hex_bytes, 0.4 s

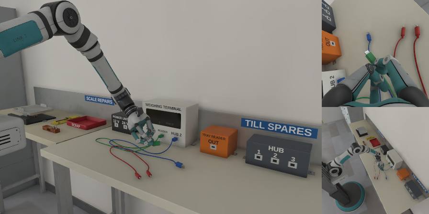R -34 359 954, 57 72 -40, -63 70 34, 19, tips 0 31 94, -6 2 129, 5 4 139, -13 9 147, 16 6 111. Base. Camera 438, 0 21 98, 100 0 0

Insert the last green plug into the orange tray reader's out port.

7416208C99357504B3E5C800800800800800800800800800800800800800800800800800800
